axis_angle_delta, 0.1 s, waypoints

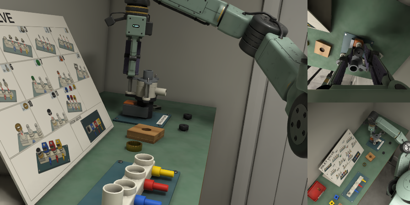R 672 -336 140, 0 0 -100, 31 -95 0, 31. Base. Camera 410 593 261, 19 -96 -21, -97 -22 10

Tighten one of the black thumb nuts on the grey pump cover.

position: 0.0 0.0 0.0; rotation: 0.00 0.00 1.00 29.0
base: 0.0 0.0 0.0
